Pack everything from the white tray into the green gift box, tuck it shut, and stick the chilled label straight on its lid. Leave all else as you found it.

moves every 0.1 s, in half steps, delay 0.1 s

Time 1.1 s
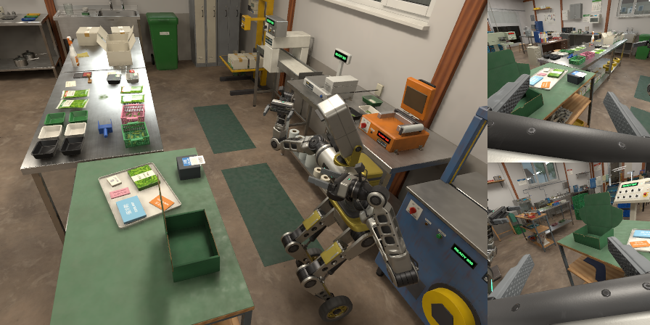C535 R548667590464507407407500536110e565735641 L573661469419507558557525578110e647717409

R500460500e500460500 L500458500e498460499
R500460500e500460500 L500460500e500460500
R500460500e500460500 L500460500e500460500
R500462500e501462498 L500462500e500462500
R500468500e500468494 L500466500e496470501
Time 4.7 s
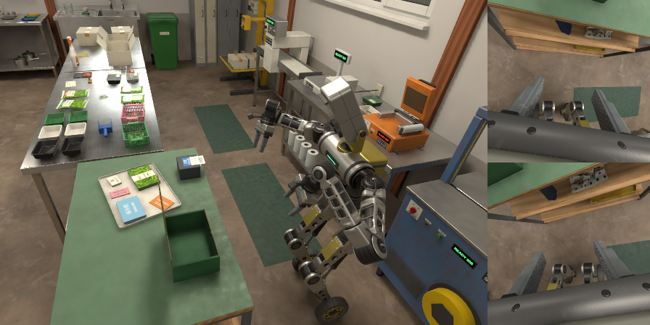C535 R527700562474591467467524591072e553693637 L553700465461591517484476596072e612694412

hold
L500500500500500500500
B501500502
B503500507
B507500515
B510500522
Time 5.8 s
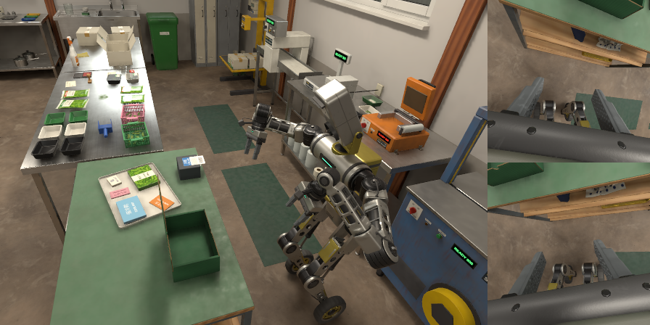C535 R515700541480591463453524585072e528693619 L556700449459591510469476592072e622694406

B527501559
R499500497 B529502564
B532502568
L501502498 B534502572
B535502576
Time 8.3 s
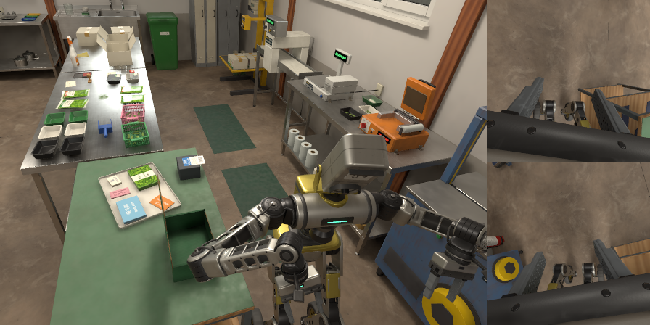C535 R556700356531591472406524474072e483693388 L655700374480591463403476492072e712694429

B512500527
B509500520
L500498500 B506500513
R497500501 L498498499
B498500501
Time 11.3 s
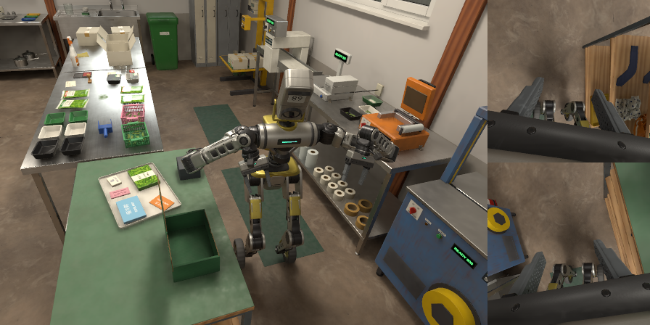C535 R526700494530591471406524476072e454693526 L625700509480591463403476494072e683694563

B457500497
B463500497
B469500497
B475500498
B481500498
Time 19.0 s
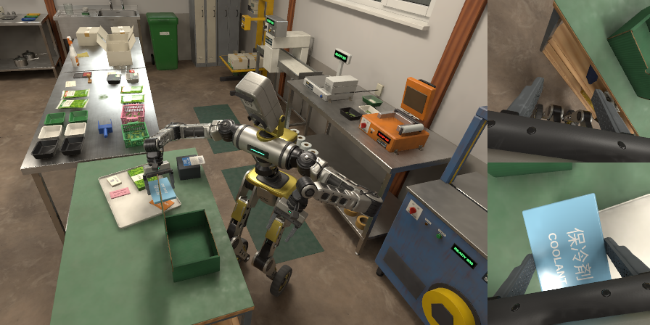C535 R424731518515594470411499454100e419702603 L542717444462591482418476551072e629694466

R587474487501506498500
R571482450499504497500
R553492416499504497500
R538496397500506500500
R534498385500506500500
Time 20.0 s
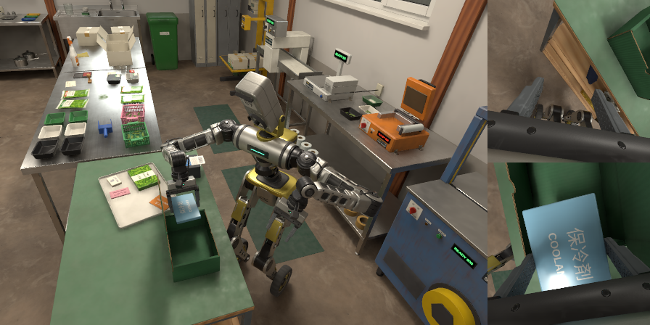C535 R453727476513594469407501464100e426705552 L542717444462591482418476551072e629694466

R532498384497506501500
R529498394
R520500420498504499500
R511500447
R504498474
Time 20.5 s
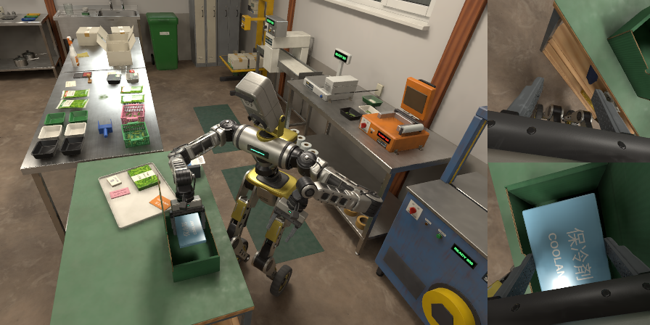C535 R460727450511594468405500468100e440699533 L543717444462591482418476551072e629694466

hold
hold
R498500499
hold
hold
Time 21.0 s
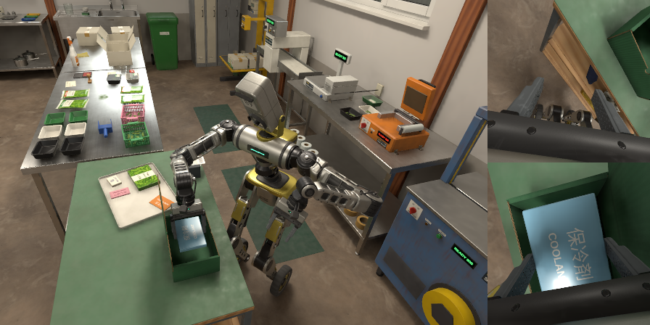C535 R460727448511594467405500468100e440699532 L542717444462591482418476551072e629694466

R501514503
R503536503
R501564503
R499582502
R499586502
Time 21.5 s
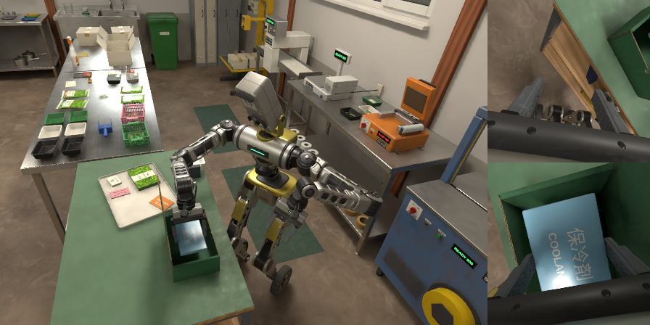C535 R461737448511594467405500469100e440705534 L543717444462591482418476551072e629694466

R500578500
R500560500
R499540502
R499522502
R500512500
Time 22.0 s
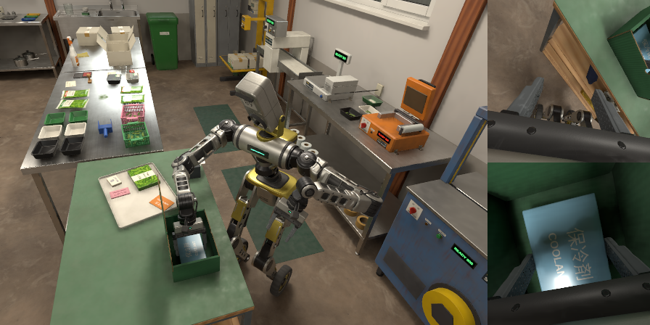C535 R461753448511594467405500468100e441712536 L543717444462591482418476551072e629694466

hold
R500500500
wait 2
R500500500501500503510
hold
R500500500500500500500
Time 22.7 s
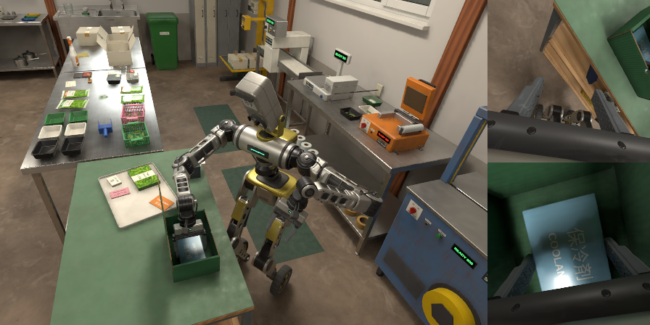C535 R461754448510594468405499468110e441712536 L542717444462591482418476551072e629694466

hold
R500490500
R502474501
R500446500
R500416500
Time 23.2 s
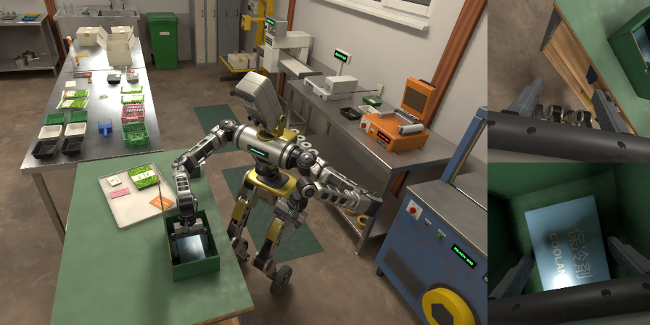C535 R461751448511594468405500468110e440709535 L543717444462591482418476551072e629694466

R498400506500502500500
R497400514503508499500
R490418537504514499500
R482446566504520499500
R476472591504524499500e453512558
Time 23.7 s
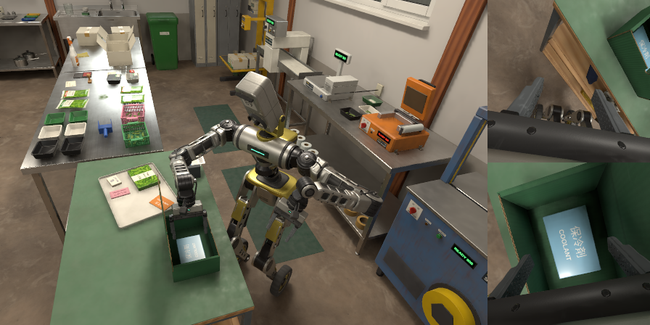C535 R459727453508594468403500475110e435699538 L543717444462591482418476551072e629694466

R471488606504528499500e451522570
R468496616506532500500e449516584
R469498620506534500500e451502589
R469500620504534499500e455490597
R469500620504536499500e462484601
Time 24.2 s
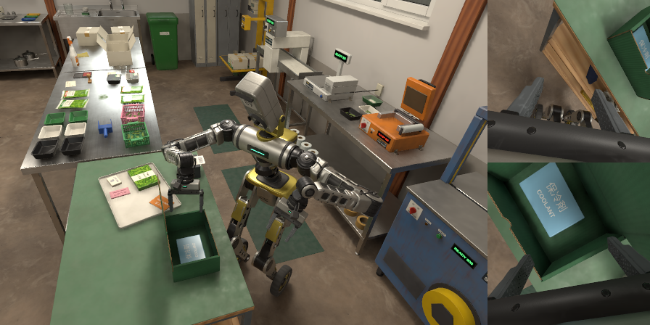C535 R451724483500596470400501503110e422702560 L542717444462591482418476551072e629694466

R461506618504536499500e467476613
R451514610504536499500e476480616
R436528599504534499500
R422542584503534499500
R415552571502532501500
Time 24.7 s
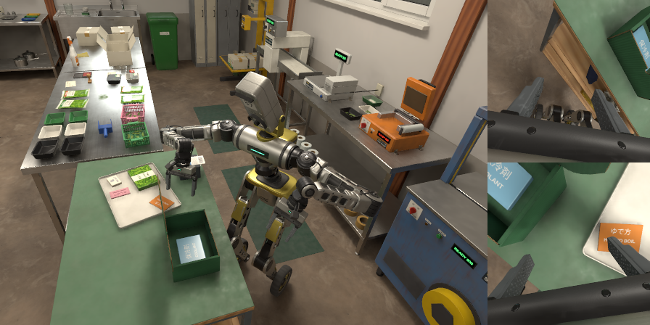C535 R437728511490596474406500535110e416699591 L543717444462591482418476551072e629694466

R418552563499528502500
R430542551499520502500
R450530536500514500500
R472518520502508501500
R489508509
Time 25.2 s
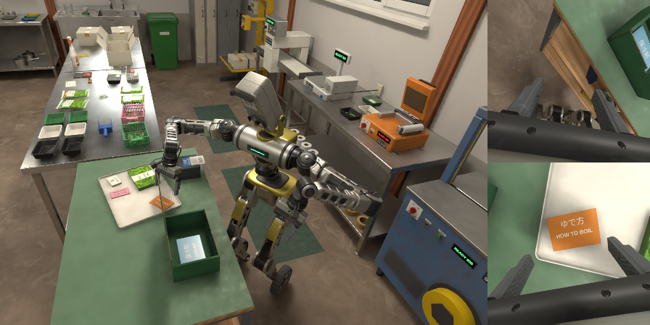C535 R419739525485596477415500553110e419698608 L542717444462591482418476551072e629694466

hold
hold
R496526494498500499500
R491552489
R490564486
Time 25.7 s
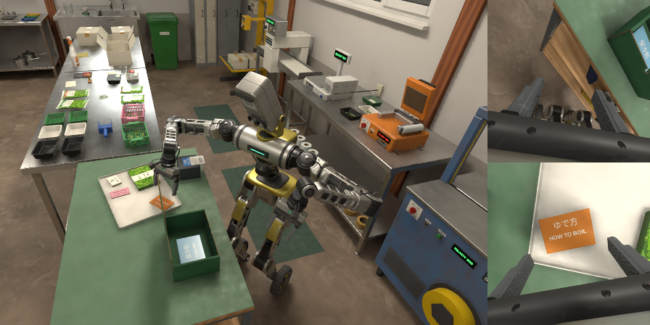C535 R418743524485596477416500554110e420700608 L543717444462591482418476551072e629694466

R492558485
R495542490
R496526494
R499512497
R501504498500500500487
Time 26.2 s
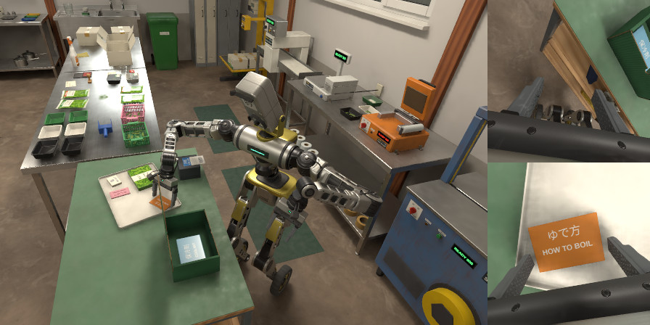C535 R416754522485596477416500554110e420703607 L543717444462591482418476551072e629694466

hold
hold
hold
R500496500
R500484500
R503466499
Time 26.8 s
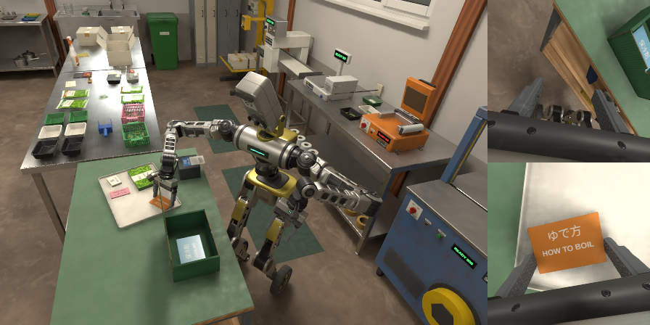C535 R416753522485596477416500554099e419703606 L542717444462591482418476551072e629694466

R516442490500494500500
R533422477500488500500
R554416463503480499500
R570418456503474499500
R578420450503470499500
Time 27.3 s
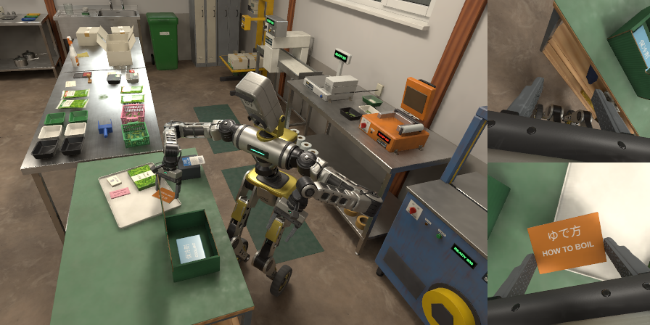C535 R427734515489596476409500542099e417701596 L543717444462591482418476551072e629694466

R577422446503468499500
R574434436503468499500
R568450421500468500500e506466399
R555478404500466500500e516466400
R542500392500466500500e524484403 Le500496500
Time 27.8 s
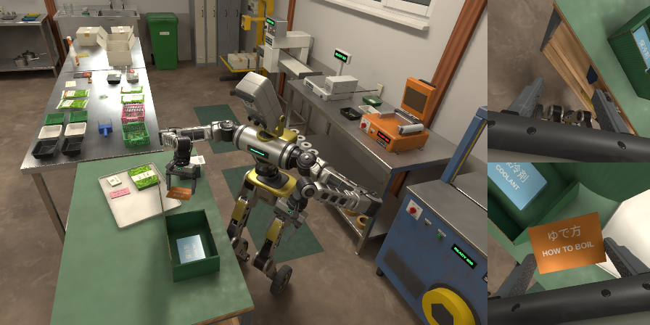C535 R446719496496597475401499513099e418694569 L543717444462591482418476551072e629693466

R538516386499466497500
R535522383498466499500
R533518380496466501500
R533520382496468501500
R531520388496472499500
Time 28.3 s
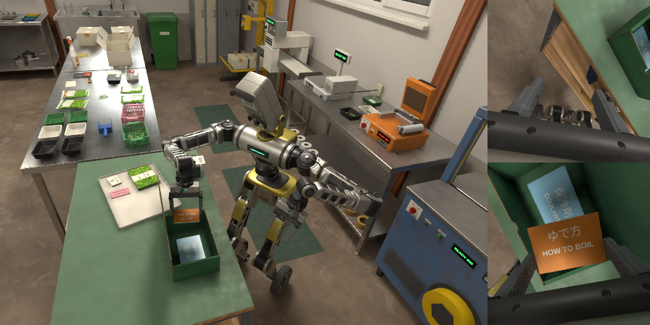C535 R456723465505597475402500481099e430693543 L543717444462591482418476551072e629694466

R526518395496476499500
R520514420496484501500
R513510447496490501500
R504506474
hold
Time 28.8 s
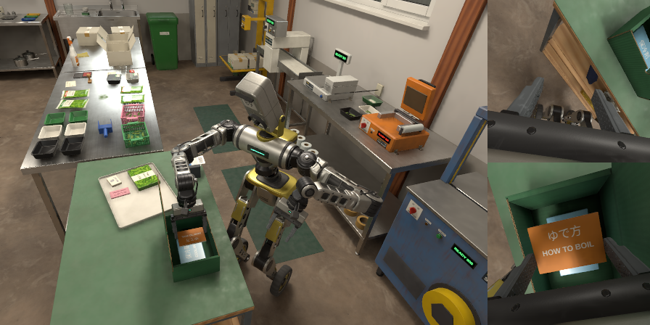C535 R462726447509596474405500468099e443692530 L543717444462591482418476551072e629694466

hold
hold
R498516499
R497534497
R498560499
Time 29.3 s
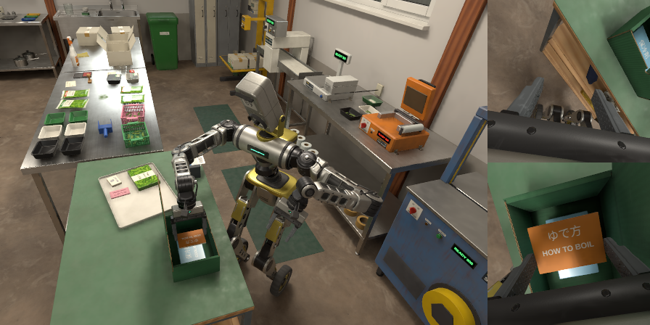C535 R461730446509596473405500468099e442694530 L543717444462591482418476551072e629694466

R498576499
R500578500
R498568499
R500552500
R500536500
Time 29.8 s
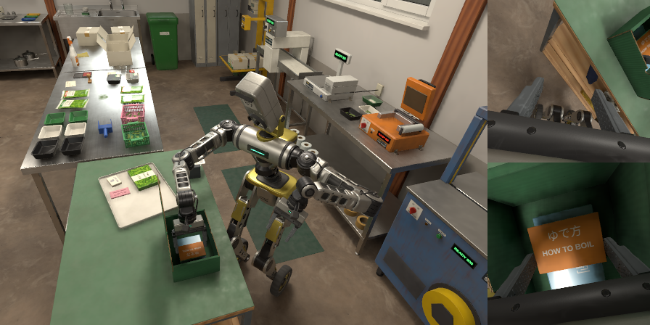C535 R461748446509596473405500468099e442703531 L543717444462591482418476551072e629694466

R500522500
R500512500
hold
hold
R500500500502500501511
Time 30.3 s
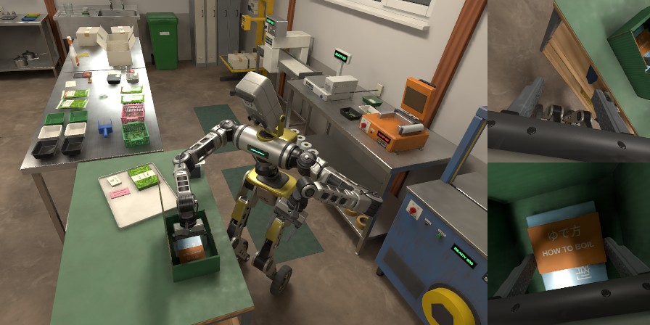C535 R461751446509596473405500468099e442704532 L543717444462591482418476551072e629694466

hold
R500500500500500500500
hold
R500498500
R500482500
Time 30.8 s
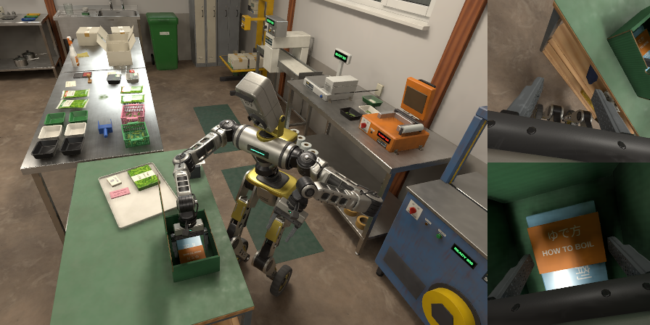C535 R461751446509596474405500468110e443704531 L543717444462591482418476551072e629694466

R500462500
R500434500
R499412502500500500460
R497406516502506501460
R491418535502512501467
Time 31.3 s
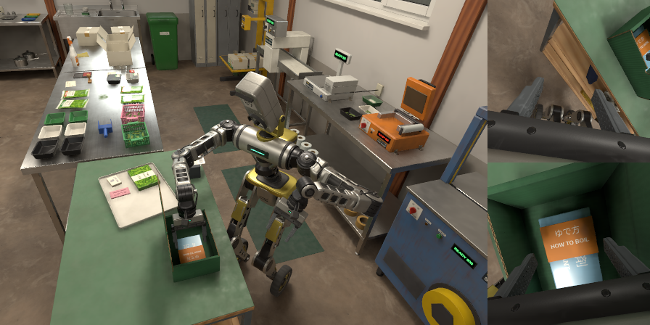C535 R461733448508596474405500470070e441695531 L543717444462591482418476551072e629694466

R484444562502518501500
R478470585502522501500
R472488602504526499500
R472496611504528499500
R470498615504532499500
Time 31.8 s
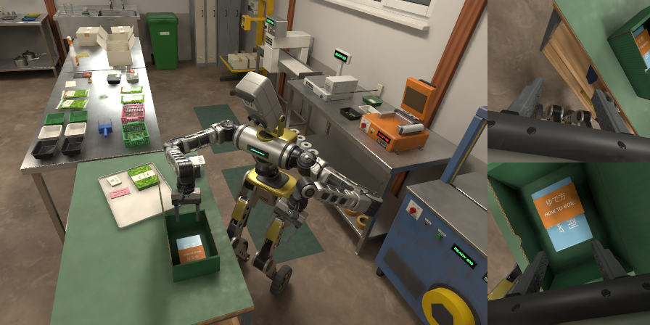C535 R455724470502597474400500490066e427694548 L542717444462591482418476551072e629694466

R470500615504534501500
R469500614504534501500
R461502611504534501500
R443506601502534501500
R423512586502536501500
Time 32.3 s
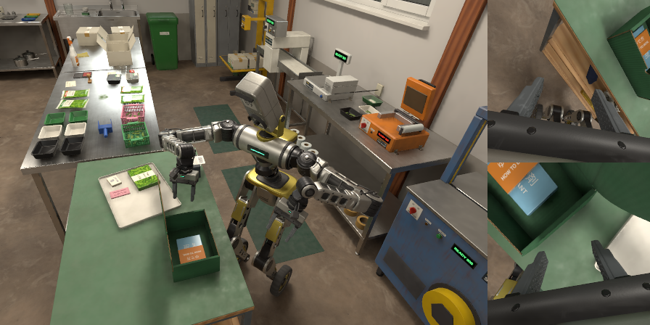C535 R444724499493597477402498522066e417695573 L543717444462591482418476551072e630694466

R406518566500536500500
R396522552499536502500
R389522548499536504500
R390520546499536504500
R392520546497536503500
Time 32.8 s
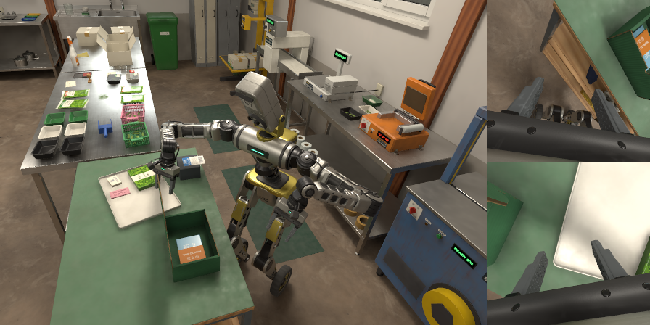C535 R416729514484597479415497553066e416696594 L543717444462591482418476551072e629694466

R392522546497534503500
R390520546497532503500
R390520546497532503500
R392520546494532504500
R394520547494530504500
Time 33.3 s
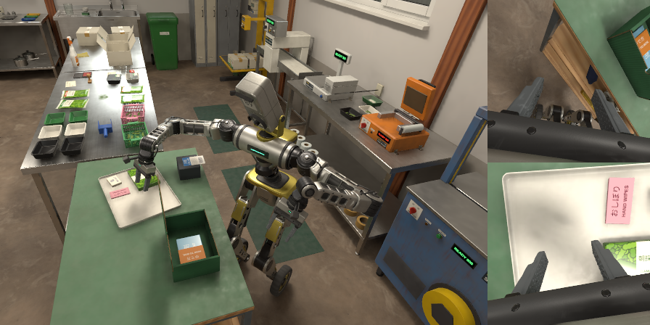C535 R387735526476595482435498576066e418696605 L543717444462591482418476551072e629694466

R397518544494526504500
R405518540497522503500
R427514529497516503500
R454508518497510503500
R478504510
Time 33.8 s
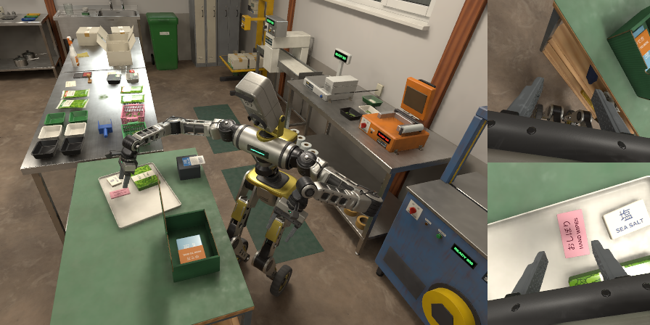C535 R365739535471594483450500587066e418697605 L542717444462591482418476551072e629694466

hold
hold
hold
hold
R493524496
R486550491501502498500
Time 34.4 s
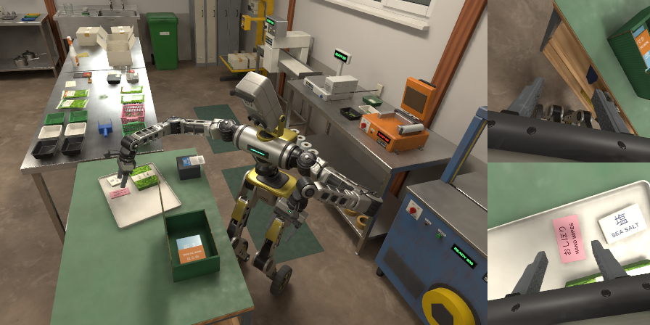C535 R364741535470594483450499587066e418698605 L543717444462591482418476551072e629694466

R482562490
R482556490
R488542492
R493526496
R496512499
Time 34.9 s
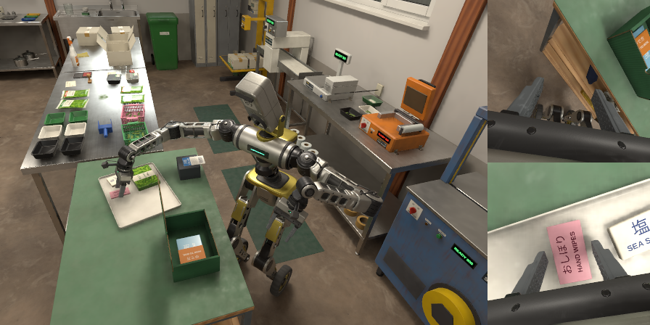C535 R360754533471594484451500587066e418702601 L542717444462591482418476551072e629694466

R498502499498500499481
hold
R500500500
hold
R500498500
R500486500
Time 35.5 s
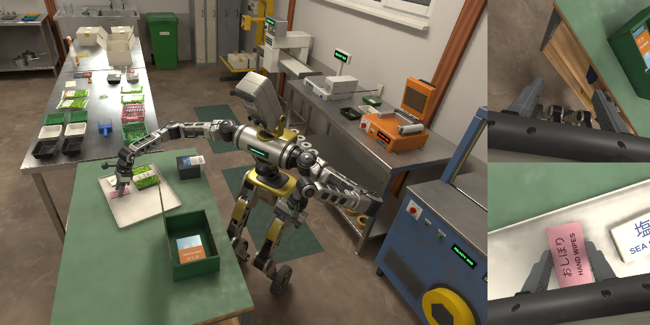C535 R360754533471594483451500587049e418702601 L543717444462591482418476551072e629694466

R503470499500498500500
R520452496502494501500
R541442490502490501500
R567444482503486499500
R590452477503480497500
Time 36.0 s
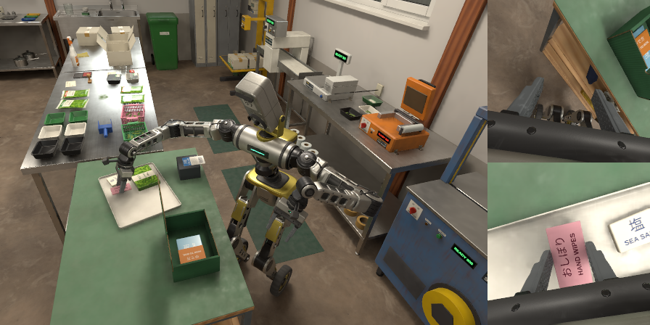C535 R366743532472594483447499585049e418699603 L543717444462591482418476551072e629694466

R603460475503476497500
R609462475503474497500e502484513
R612462474504472495500
R612462474504470495500
R613462472503468497500
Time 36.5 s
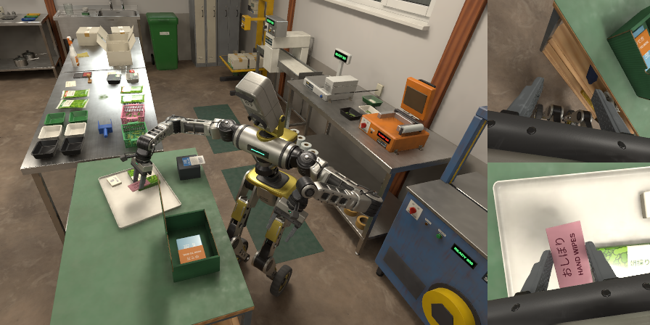C535 R394732525478596480428499570049e418695606 L543717444462591482418476551072e629693466

R612460474501468496500
R612462474501468496500
R613462472501466496500
R610464467501466496500
R604466461501466496500e490490434
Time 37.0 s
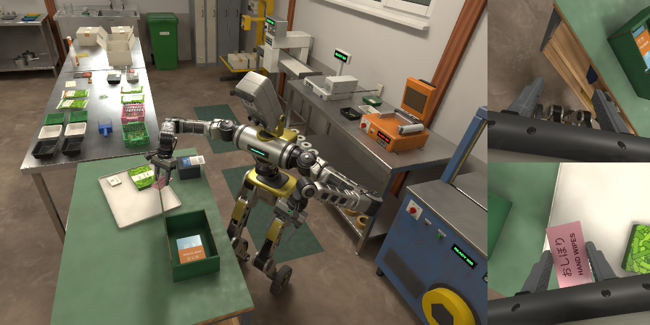C535 R424722519487596476411499545049e416695596 L543717444462591482418476551072e629693466

R590478444501466498500 Le498500499
R575490421499468497500
R556502403497468497500
R542512394497468497500
R535514387496468499500
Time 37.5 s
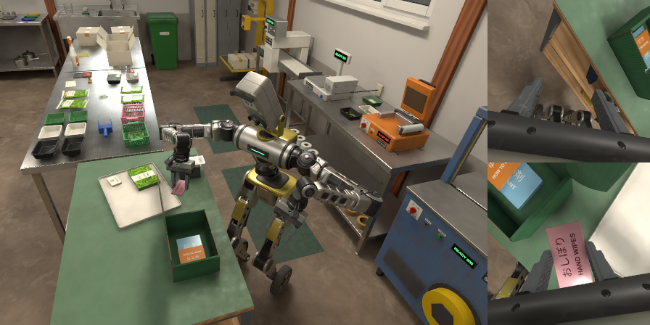C535 R444719499497596473401501516049e417694572 L543717444462591482418476551072e629693466

R534514385496468501500
R534514385496470501500
R533514387494470500500
R533514387494472500500
R533516387494474500500
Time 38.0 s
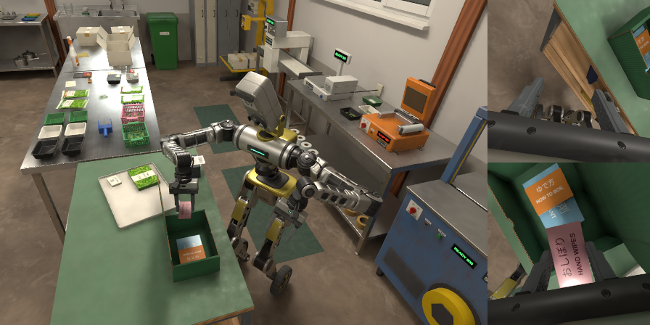C535 R454723469505595470401502488049e428694547 L543717444462591482418476551072e629693466

R532514391494476500500
R529512400493478502500
R521510423495484503500
R513506447496492501500
R502504473
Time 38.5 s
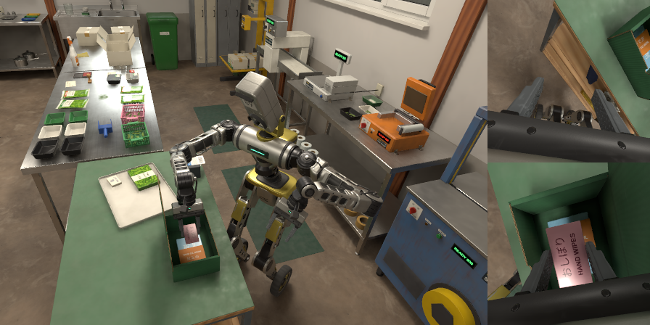C535 R462726445511594469405501469049e443692530 L543717444462591482418476551072e629693466

R499502491498498499500
R498500499
hold
R497502501
R499514502
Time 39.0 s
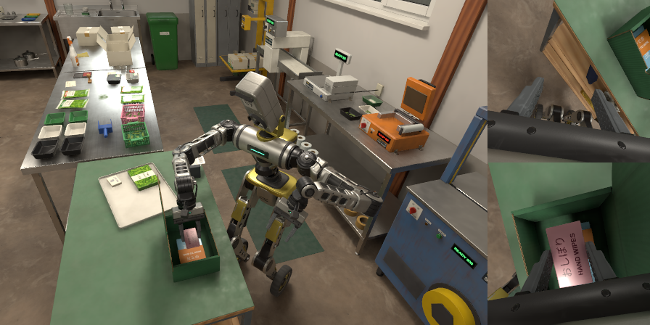C535 R463726443512594468405501468049e443692529 L543717444462591482418476551072e629693466

R499532502
R500556500499502502500
R498572499
R500572500
R500562500
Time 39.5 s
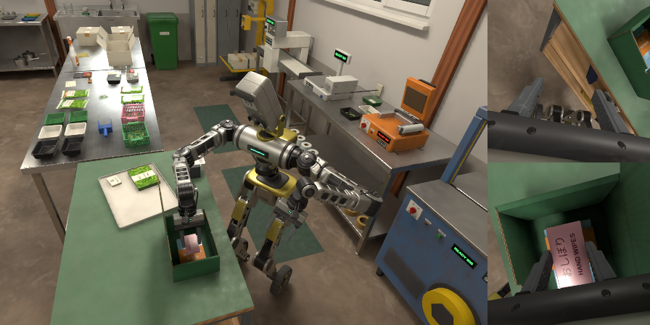C535 R462739443510594467405500469049e443700531 L543717444462591482418476551072e629693466

R502548501
R500534500
R500520500
R500510500
R500504500
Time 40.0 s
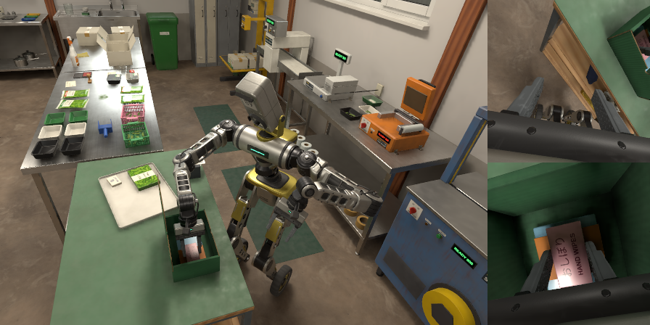C535 R462749443510594467405500469049e443704531 L543717444462591482418476551072e629693466

hold
hold
R500500500500500500513
hold
hold
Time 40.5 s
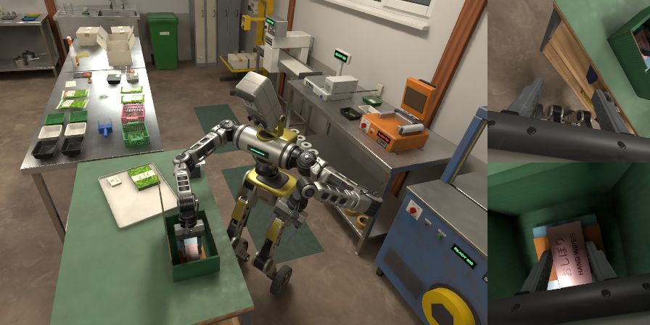C535 R462749443510594467405500469062e443704531 L543717444462591482418476551072e629693466

hold
R500496500
R500482500
R500460500
R499430502
R498408506500500500525
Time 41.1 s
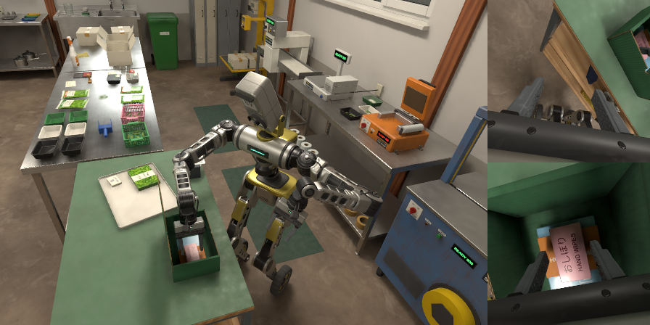C535 R462741443510594467405500469062e442700531 L542717444462591482418476551072e629693466

R493406527500506500500
R487422553503512499500
R482450580503516499500
R477474600504518501500e440508573
R475486614504520499500
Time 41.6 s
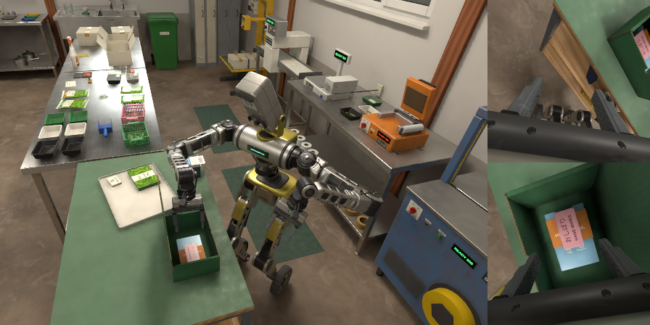C535 R459724459507594467402500479087e431694541 L543717444462591482418476551072e629694466

R473490620504522499500
R472492623504524499500
R468492622503526499500
R453498615502526501500
R437506608504526501500
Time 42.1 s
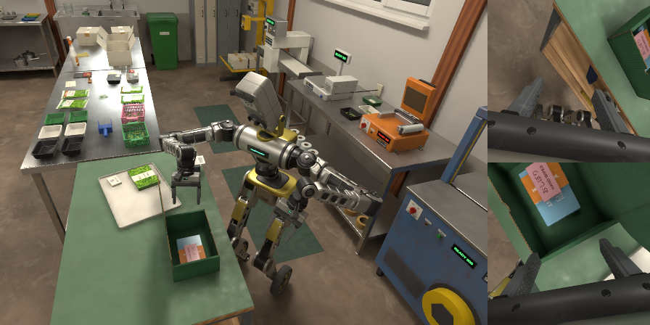C535 R449721490499595468400500501087e419696567 L543717444462591482418476551072e629694466

R417512591504526499500
R403518577503528499500
R396522571502528501500
R395524568502528501500
R394522566499528502500
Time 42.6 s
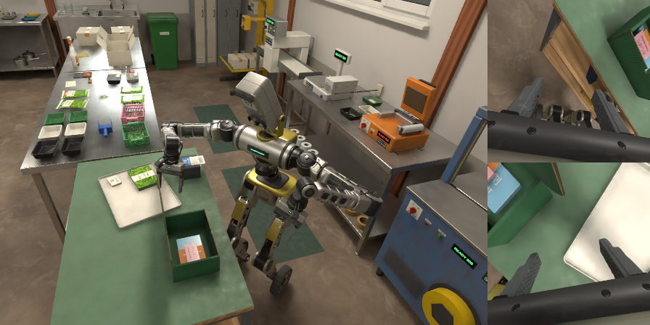C535 R424725511491595471404499526087e416696595 L543717444462591482418476551072e629694466

R393522568499528502500
R395522568499526502500
R396520567497526501500
R394520566497526501500
R393520568497526503500
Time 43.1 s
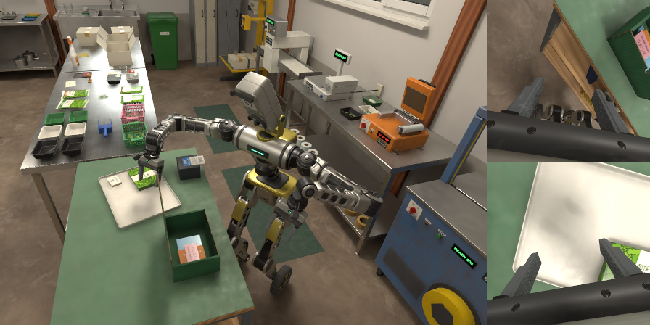C535 R395731529484595472413499549087e421695613 L543717444462591482418476551072e629694466

R395522568497526503500
R396520567497524503500
R396520567497524501500
R396522567497522501500
R401520564497520503500
